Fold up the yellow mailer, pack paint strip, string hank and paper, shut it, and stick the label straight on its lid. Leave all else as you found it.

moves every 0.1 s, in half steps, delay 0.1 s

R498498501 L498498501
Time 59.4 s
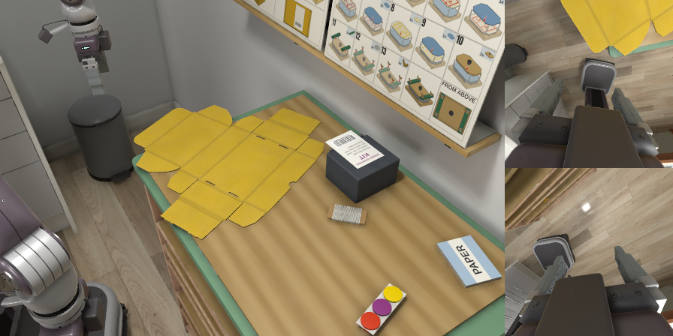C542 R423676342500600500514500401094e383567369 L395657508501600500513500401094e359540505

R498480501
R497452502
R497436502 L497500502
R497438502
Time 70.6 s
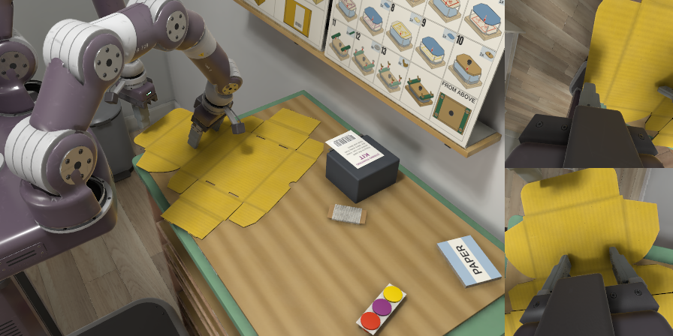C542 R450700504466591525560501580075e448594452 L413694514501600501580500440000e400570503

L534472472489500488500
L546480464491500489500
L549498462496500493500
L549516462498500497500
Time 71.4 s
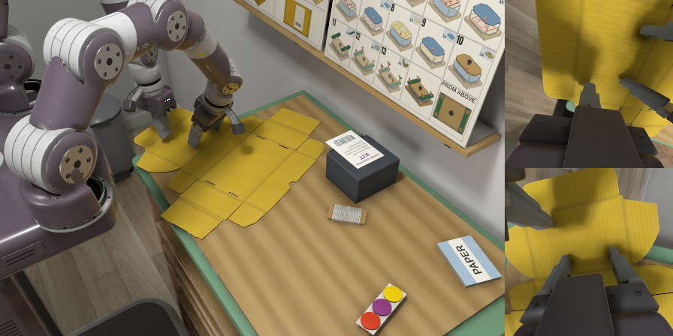C542 R450700504466591525560501580075e448594452 L429696502509599494580490440000e403572496

L501510497
hold
hold
hold
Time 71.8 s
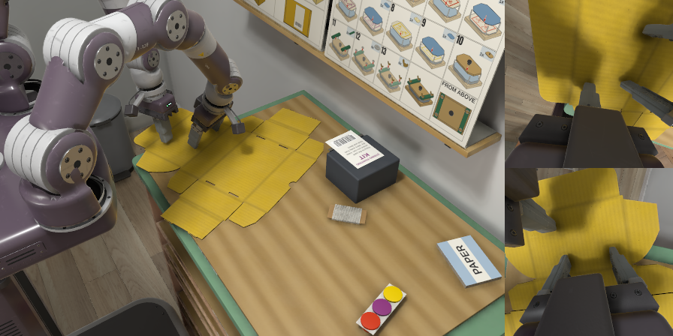C542 R450700504466591525560501580075e448594452 L429698502509599494580489440000e404575496

hold
L499496498
L493478504501500502500
L483454511503500505500
L467432519507500510500
L456424524509502513510
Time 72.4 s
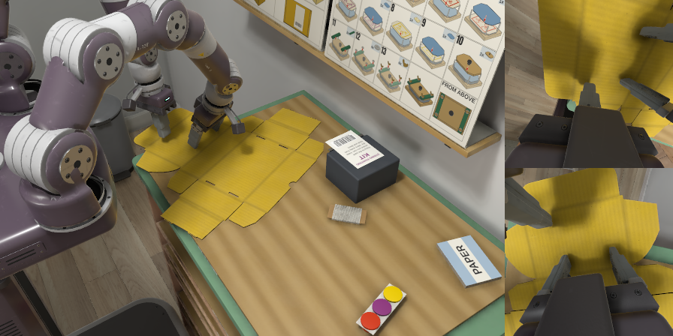C542 R450700504466591525560501580075e448594452 L428693503508600495580491440000e403570496

L463446510509514511508
L477474491506528506511
L487490477503536505500
L493496471502538503506
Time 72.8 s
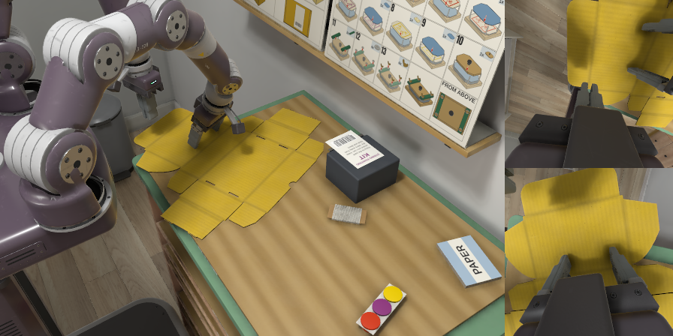C542 R450700504466591525560501580075e448594452 L420682505501600501571500429011e400558494

L493498468503538501500
L493500468503538501505
L495500467501538502500
L495500467501538502505
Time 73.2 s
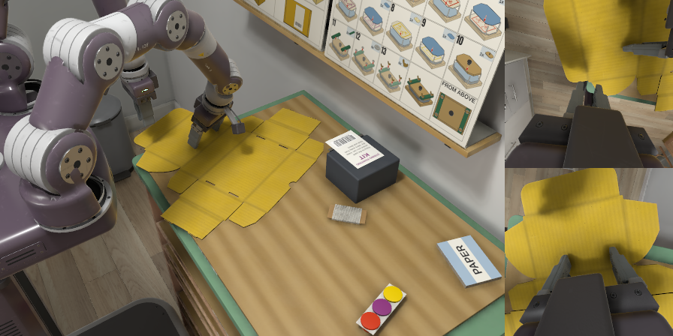C542 R450700504466591525560501580075e448594452 L419682499501600503550502414022e400558490

L495500467503538501500
L495500467502536499506
L493500468500536500500
L494502470501538502505
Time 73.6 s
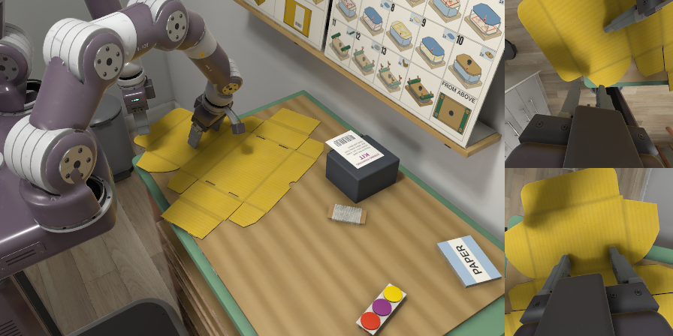C542 R450700504466591525560501580075e448594452 L418682491501600504521504402033e400557484

L496502472503538501500
L495504474503538501506
L494506477501538502500
L496510479501538502500
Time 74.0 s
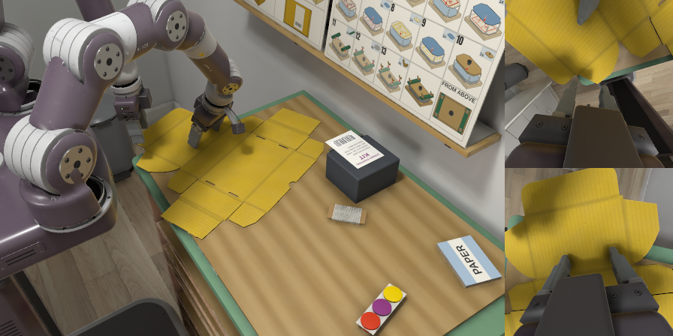C542 R450700504466591525560501580075e448594452 L418682486502600506495506400044e398558480

L497518478502536499500
L497526478502536499500
L496534483502538499500
L497542492502538499500
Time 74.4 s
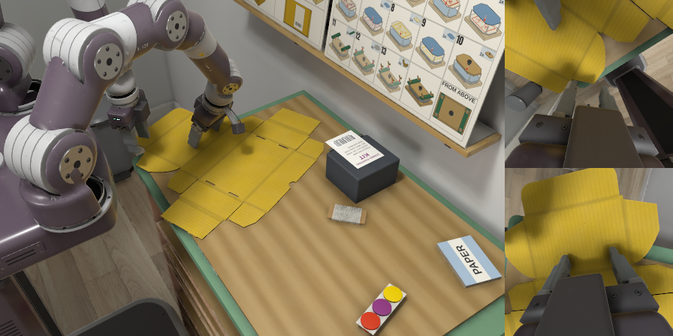C542 R450700504466591525560501580075e448594452 L417686482503600507467508406044e397562477

L499546496502536499500
L499542498500532500500
L499532498500520500500
L499520498
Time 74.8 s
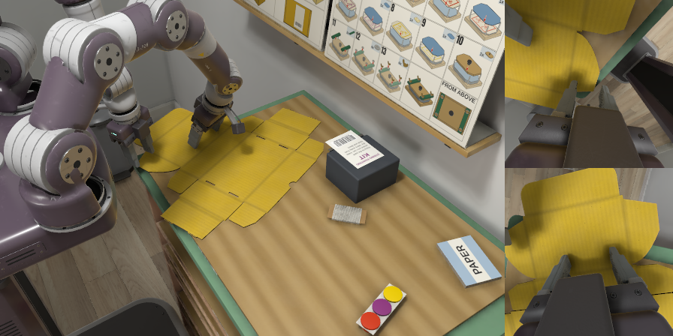C542 R450700504466591525560501580075e448594452 L417696481505600507443509418044e397572476

L499510498
L499502498
hold
hold
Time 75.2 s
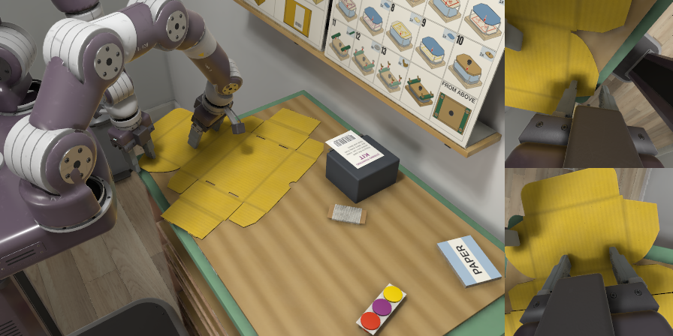C542 R450700504466591525560501580075e448594452 L417699481506600507440509420044e397575476

R499504498 L499478498500484500500
R499508498 L498458501500468500497
L497456509500462500500
L494466521498458501500
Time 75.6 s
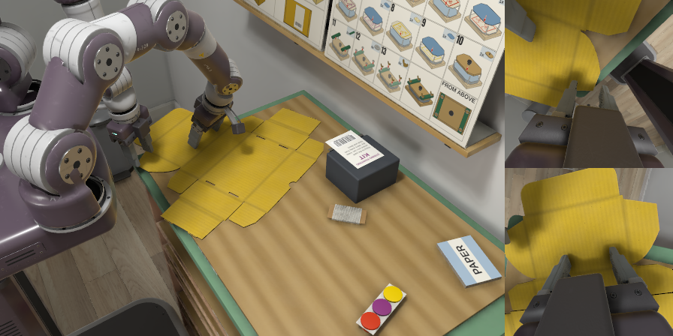C542 R450700504466591525560500580075e448594452 L417694481505600507453509412040e396570476

L492480534498456501494
L490492543498456501488
L488496547498458501500
L487498549500458500493
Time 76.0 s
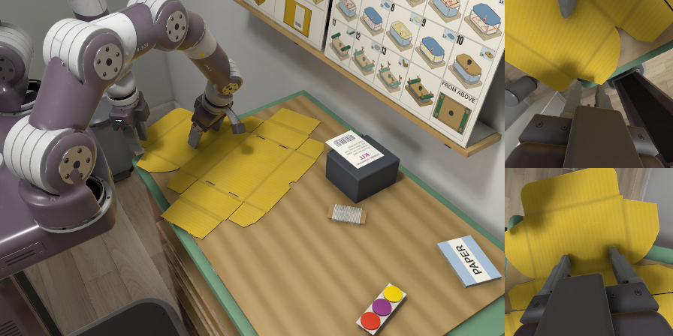C542 R450700504466591525560501580075e448594452 L415690489503600506484507402029e397565481

L487498549500456500500
L487498549500456500494
L489498548500458500500
L489498548500458500494
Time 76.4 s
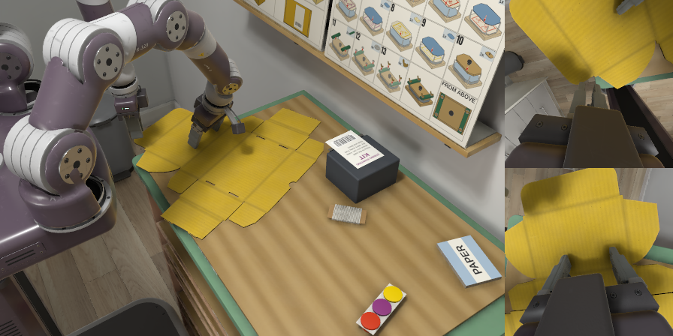C542 R450700504466591525560501580075e448594452 L412690501501600505520505402016e397565491

L488498551500456500500
L488498551500456500497
L491500547501458502500
L490504543501458502495
